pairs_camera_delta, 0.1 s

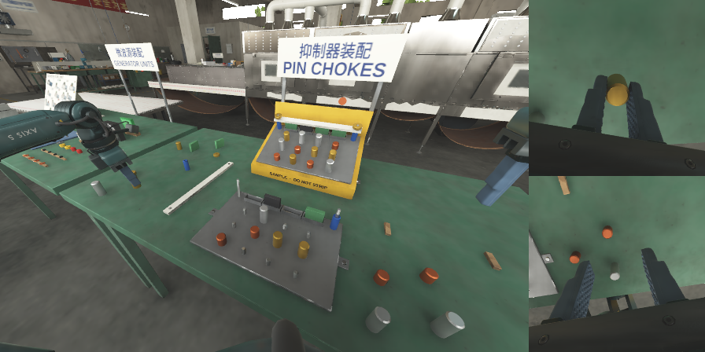R 360 36 252, 0 83 56, 92 22 -32, 50. L -407 12 547, 11 74 67, 76 37 -54, 21. Base. Head 6 34. Camera 1226, 0 -82 -57

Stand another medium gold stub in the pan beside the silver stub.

R: position x=+0 y=+0 z=+0 | L: position x=+49 y=+4 z=-13 rotation rx=-0.1 ry=+0.1 rz=-0.1 grip=-21 | base forward=+0 left=+0 turn_left=+0.0 | head pan=+0.1 tilt=+0.0
